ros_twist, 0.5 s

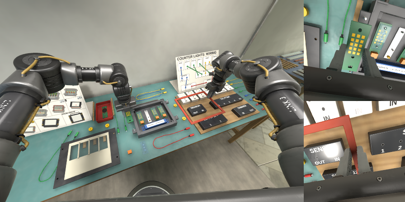R 665 -444 974, 0 -1 -100, 30 -95 0, 13. L 536 122 975, -1 0 -100, 30 -95 -1, 35. Base. Camera 130 -4 1533, 67 -3 -74, -5 -100 0

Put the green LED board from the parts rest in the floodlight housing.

right_twist: {linear: {x: 0.000, y: -0.001, z: 0.000}, angular: {x: 0.00, y: 0.00, z: 0.00}}
right_gripper: {position: 0.000}
left_twist: {linear: {x: 0.071, y: -0.200, z: -0.033}, angular: {x: 0.00, y: 0.00, z: 0.00}}
left_gripper: {position: 0.027}
cmd_vel: {linear: {x: 0.000, y: 0.000}, angular: {z: 0.000}}
